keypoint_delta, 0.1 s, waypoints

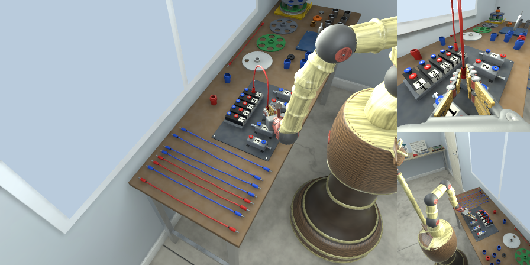R 215 1081 972, -11 44 89, 99 -1 12, 12. Base. Camera 2012, -9 78 62, 99 11 0

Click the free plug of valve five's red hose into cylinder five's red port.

R502507502512506498488507495 B501500500
